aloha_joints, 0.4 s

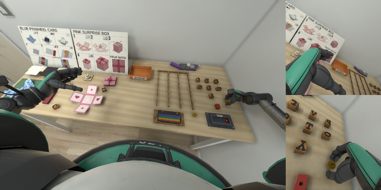R joints 13 54 -22 70 41 -38 26, 490 -520 18, 0 -1 -100, 94 -35 0, 34, tips 15 22 125, 24 71 125, 6 71 125, -10 40 66, -22 39 59. L joints -32 13 43 130 91 -57 20, 349 321 285, 43 -84 -34, -90 -44 -4, 96, tips 15 12 123, 21 -106 124, 4 -106 125, -13 -107 122, -28 -104 102. Torso joints 373. Base. Camera 80 8 619, 55 7 -84, 12 -99 0
[-0.557, 0.235, 0.748, 2.272, 1.583, -0.988, 0.358, 1.00, 0.015, 0.012, 0.123, 0.021, -0.106, 0.124, 0.004, -0.106, 0.125, -0.013, -0.107, 0.122, -0.028, -0.104, 0.102, 0.230, 0.940, -0.390, 1.223, 0.722, -0.659, 0.459, 0.36, 0.015, 0.022, 0.125, 0.024, 0.071, 0.125, 0.006, 0.071, 0.125, -0.010, 0.040, 0.066, -0.022, 0.039, 0.059, 0.373, 0.000, 0.000, 0.000]

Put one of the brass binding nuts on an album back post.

[-0.557, 0.235, 0.748, 2.272, 1.583, -0.988, 0.358, 1.00, 0.015, 0.012, 0.123, 0.021, -0.106, 0.124, 0.004, -0.106, 0.125, -0.013, -0.107, 0.122, -0.028, -0.104, 0.102, 0.229, 0.940, -0.390, 1.224, 0.722, -0.660, 0.461, 0.23, 0.015, 0.030, 0.125, 0.024, 0.065, 0.125, 0.006, 0.065, 0.125, -0.010, 0.040, 0.065, -0.022, 0.039, 0.059, 0.373, 0.000, 0.000, -0.001]
